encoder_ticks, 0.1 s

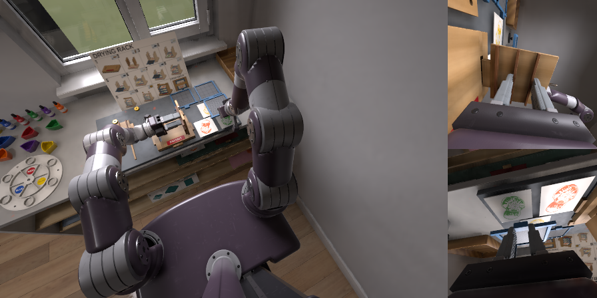R joints 15 32 22 113 -22 -23 8, 506 -272 103, 57 0 -82, -1 100 0, 27. L joints -2 78 17 52 -88 -90 -58, 545 -55 124, -1 -100 1, 0 1 100, 39. Torso joints 704. Base. Camera 1 -29 781, 42 -20 -89, -43 -90 0
2215,2416,2304,3331,1797,1785,2137,27,2021,2938,2236,2645,1045,1028,1393,39,704,0,0,2048

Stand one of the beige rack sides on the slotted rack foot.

2214,2416,2304,3330,1798,1785,2137,0,2025,2944,2232,2638,1037,1032,1398,29,704,0,0,2048
